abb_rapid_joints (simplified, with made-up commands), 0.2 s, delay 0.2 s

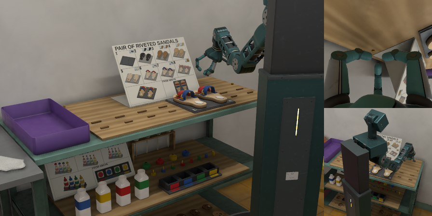R joints -14 41 78 -8 -86 -116, 639 191 86, 10 51 -86, -75 60 26, 26, tips 0 -24 137, 17 10 137, -18 10 137. Torso joints 585. Base. Camera -1528 593 636, 94 -8 -32, -9 -100 -1
MoveAbsJ [-13.6,41.0,78.3,-7.7,-85.8,-116.2], v10, fine, tool0;
g_MoveTo 26.1;
Set_thumb [0.0,-24.2,136.6];
Set_index [16.9,9.8,136.6];
Set_middle [-17.6,10.1,136.7];
Set_torso [584.7];
Set_base [0.0,0.0,0.0];

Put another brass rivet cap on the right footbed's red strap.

MoveAbsJ [-19.2,51.5,52.8,-11.6,-71.3,-108.4], v600, fine, tool0;
g_MoveTo 18.3;
Set_thumb [0.0,-19.6,135.0];
Set_index [13.0,7.9,134.8];
Set_middle [-13.6,7.8,134.9];
